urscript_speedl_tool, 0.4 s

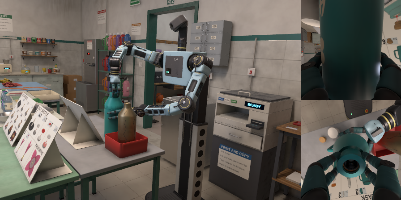R -237 280 1604, 0 100 0, 40 0 -92, 45, tips 19 -30 130, 19 31 131, -19 33 131, -19 -32 131. L -226 417 1598, -86 25 45, -47 0 -89, 112, tips 18 69 129, 19 -68 129, -19 -72 127, -19 72 127. Base. Camera 590, 1 19 98, 100 -5 0

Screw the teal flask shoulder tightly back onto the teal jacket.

speedl(in_tool([-0.001, -0.001, 0.001, 0.00, 0.00, 0.05]), a=5) # right
rq_move(187) # right
set_thumb([0.000, 0.000, 0.000]) # right
set_index([0.000, 0.000, 0.000]) # right
set_middle([0.000, 0.000, 0.000]) # right
set_ring([0.000, 0.000, 0.000]) # right
speedl(in_tool([0.000, 0.000, 0.000, 0.00, 0.00, 0.00]), a=5) # left
rq_move(11) # left
set_thumb([0.000, 0.000, 0.000]) # left
set_index([0.000, 0.000, 0.000]) # left
set_middle([0.000, 0.000, 0.000]) # left
set_ring([0.000, 0.000, 0.000]) # left
set_base([0.000, 0.000, 0.000])
